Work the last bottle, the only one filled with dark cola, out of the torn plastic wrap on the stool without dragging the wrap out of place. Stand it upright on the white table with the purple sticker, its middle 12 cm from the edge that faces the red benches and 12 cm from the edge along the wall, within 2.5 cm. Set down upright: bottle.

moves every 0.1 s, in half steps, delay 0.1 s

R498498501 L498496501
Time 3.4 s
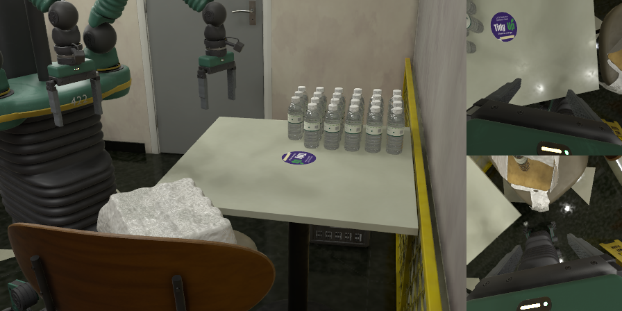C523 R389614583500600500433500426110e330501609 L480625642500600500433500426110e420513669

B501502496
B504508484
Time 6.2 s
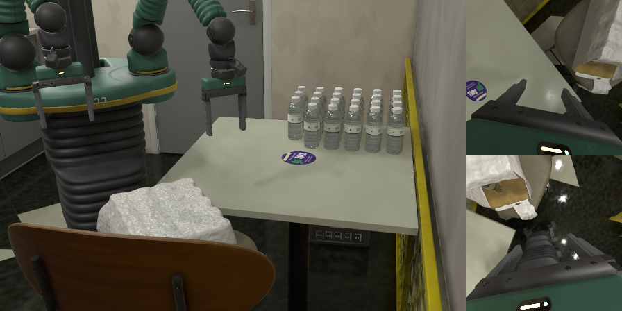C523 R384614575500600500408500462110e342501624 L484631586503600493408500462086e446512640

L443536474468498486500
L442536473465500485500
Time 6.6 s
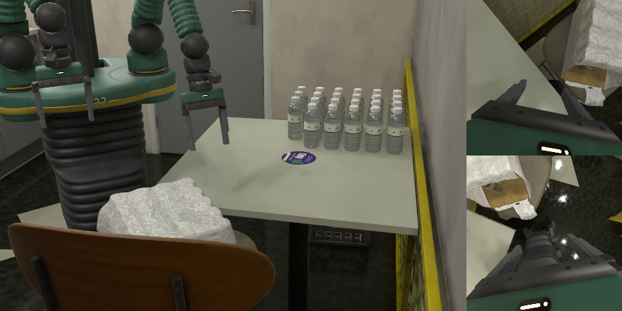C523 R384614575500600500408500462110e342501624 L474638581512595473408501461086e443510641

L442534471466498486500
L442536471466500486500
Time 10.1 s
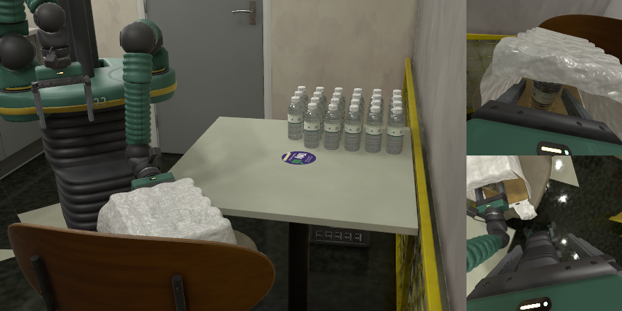C523 R383614575500600500408500462110e342501625 L452668532539538416409500458086e431565598

hold
L501496502498500501460
L501496502498500501460
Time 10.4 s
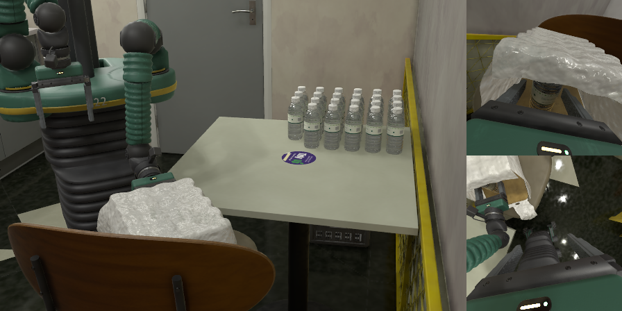C523 R383614575500600500408500462110e342501624 L452668532539538416409500458086e431565598

L499498503500500500460
L498498501500500500472
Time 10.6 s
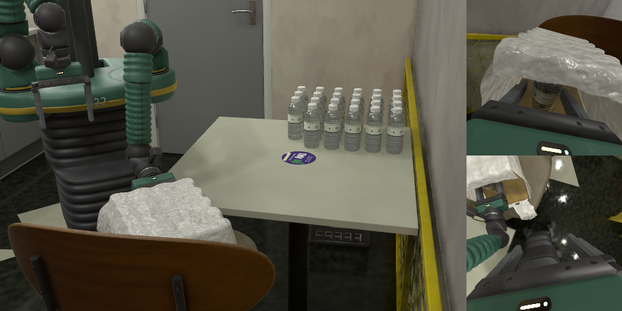C523 R383614575500600500408500462110e342501624 L452668532539537416409500458065e431565598

L498496501
hold
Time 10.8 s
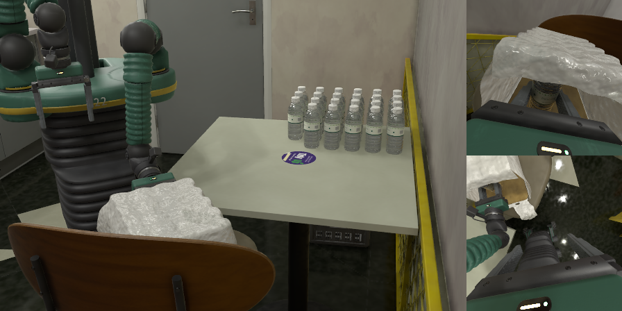C523 R383614575500600500408500462110e342501624 L452668532539537416409500458050e431565598

hold
hold
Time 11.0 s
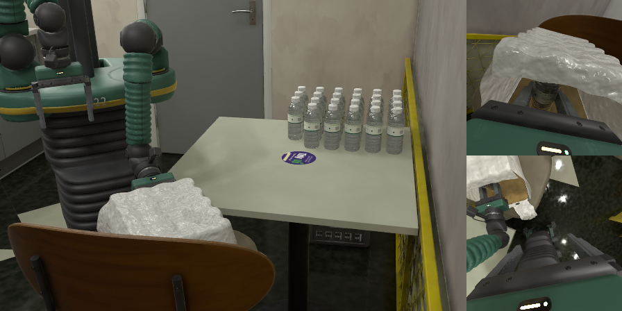C523 R383614575500600500408500462110e342501624 L452668532539537416409500458048e431565598

L501498502500500500494
Le488500498
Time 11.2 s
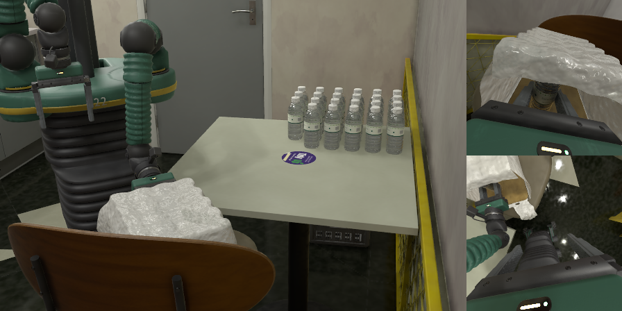C523 R383614575500600500408500462110e342501624 L452668532539537416409500458048e431565598

Le471500497
L499498503502500499500e464498498
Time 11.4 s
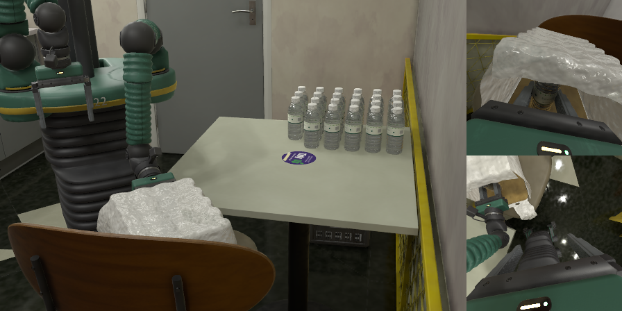C523 R383614575500600500408500462110e342501624 L452668532539537416409500458047e428564598

L495496509513500505500e478468505
L491494519527500512500
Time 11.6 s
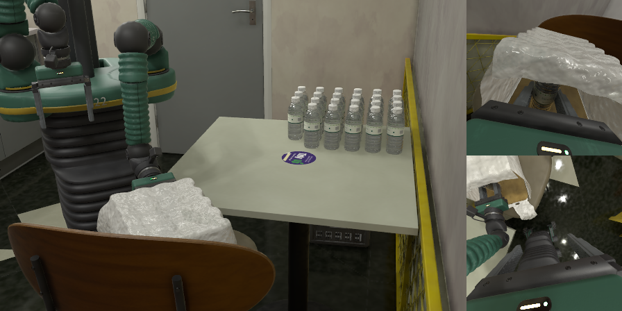C523 R383614575500600500408500462110e342501624 L452668532539539416409500458047e426562598

L489494524533500516500
L490496526536500517500
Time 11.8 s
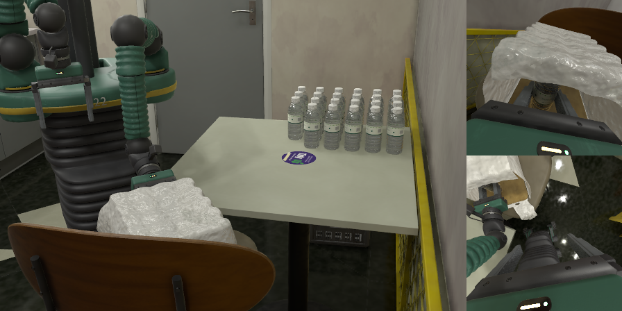C523 R383615575500600500408500462110e342501624 L451668534537550422409500458047e427554600

L490496526536500517500
L490498526535500515500
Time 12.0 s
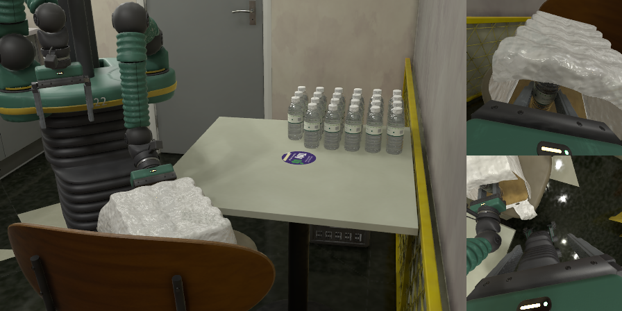C523 R383614575500600500408500462110e342501624 L449668537533562429409500458047e428547603

L489502524535500515500
L489504524535500515500
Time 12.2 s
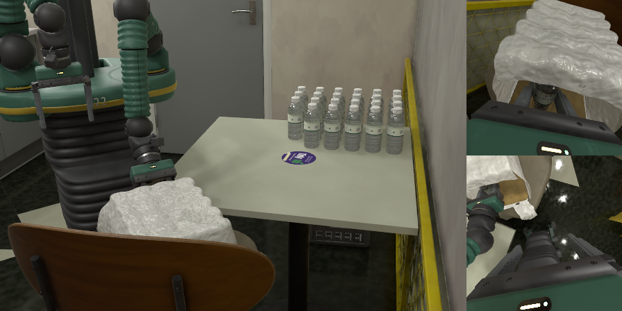C523 R383614575500600500408500462110e342501624 L449668539530570436409500458047e428545604

L487504525536500517500
L488506527536500517500
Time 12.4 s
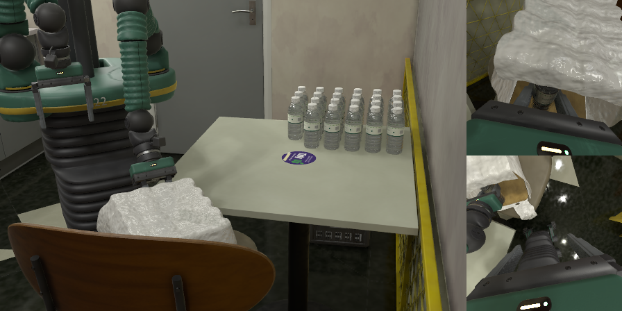C523 R383614575500600500408500462110e342501624 L448669541526580446409500458047e427541606

L485508531535500515500
L484508533535500515500
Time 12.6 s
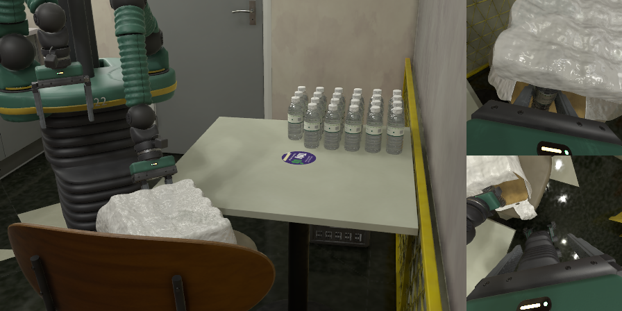C523 R383614575500600500408500462110e342501624 L446671545519590460409500458047e422540606

L481508537535500515500
L481510541533498516500e483518492
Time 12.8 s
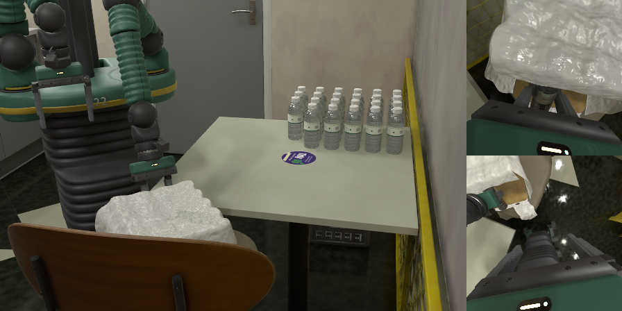C523 R383614575500600500408500462110e342501624 L444672548513595471409500458047e418541606

L478506551522498510500e497504499
L478500555
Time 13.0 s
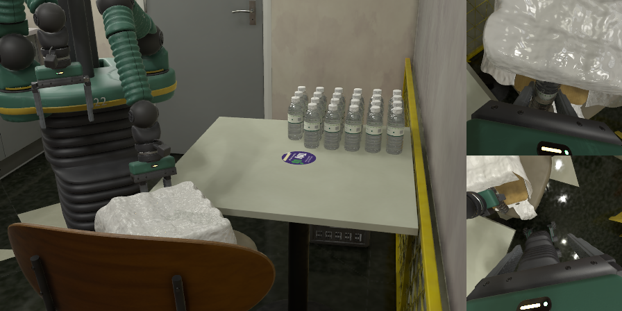C523 R383614575500600500408500462110e342501624 L442673551509598480409500458047e417542605

L473490559
L474484557
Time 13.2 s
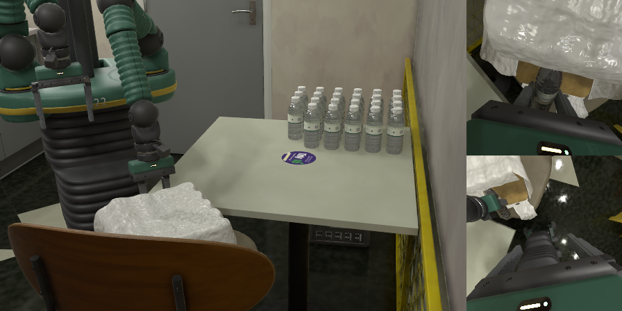C523 R383615575500600500408500462110e342502625 L440674557507598484410500457047e417540606

L484486538
hold
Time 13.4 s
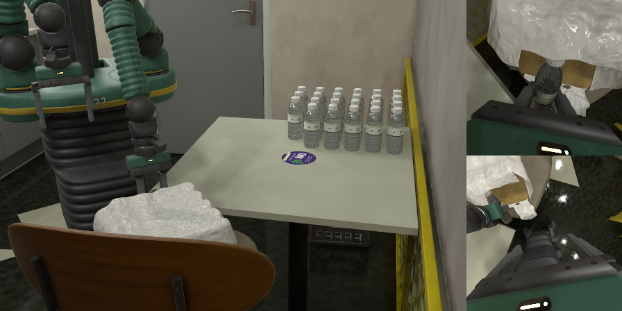C523 R383614575500600500408500462110e342502625 L437672563508598484410500457047e417536609

L499498503
hold
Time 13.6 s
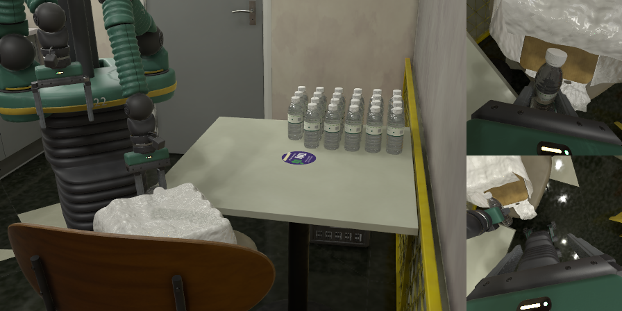C523 R383614575500600500408500462110e342502625 L437672565508598484410500457047e417535609

hold
hold
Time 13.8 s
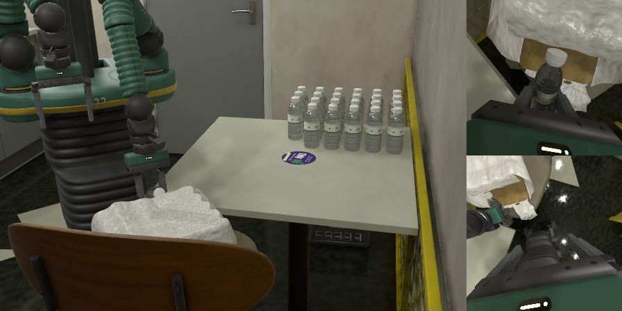C523 R383615575500600500408500462110e342502625 L436672564508598484410500457047e417536609

L501494502
hold
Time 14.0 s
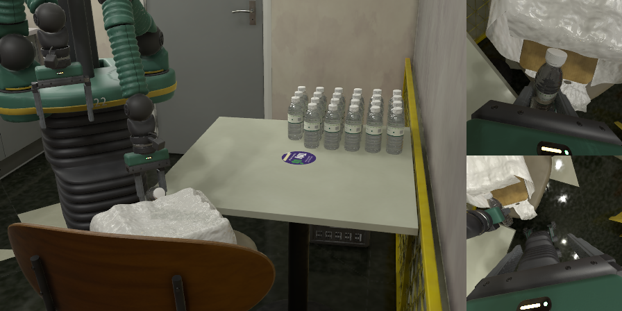C523 R383614575500600500408500462110e342502625 L436672565508598484410500457047e417536609

hold
hold
